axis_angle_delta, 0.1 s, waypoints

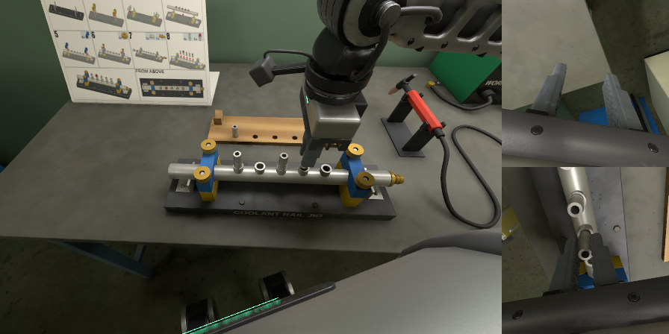R 292 -179 122, 0 0 -100, 94 -34 0, 14. L 361 331 217, 8 6 -99, -57 82 1, 41. Base. Head -17 54. Camera 110 -22 386, 57 -18 -80, -30 -95 0

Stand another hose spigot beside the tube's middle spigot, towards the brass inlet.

right position: 0.0 0.0 -0.3; rotation: 0.63 -0.33 -0.70 0.6; gripper: 0.0
left position: -0.1 0.1 0.0; rotation: -0.83 0.24 0.51 0.3
base: 0.0 0.0 0.0
head: -0.1 -0.1
